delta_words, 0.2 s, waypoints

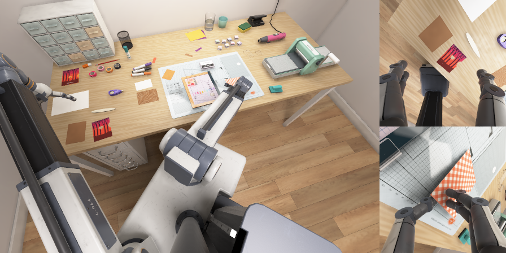R 292 765 627, 17 83 53, 26 -56 79, 13, tips 0 -17 146, 12 13 146, -12 13 145. L -568 573 362, 0 100 0, 48 0 88, 126, tips 0 75 145, 12 -74 147, -12 -74 147. Camera 799, 0 90 45, 100 0 0

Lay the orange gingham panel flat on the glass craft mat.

R left 2 up 1 near 9 tipnear 6 tipleft 2 open 16t500491499i500511500m500513501 L left 1
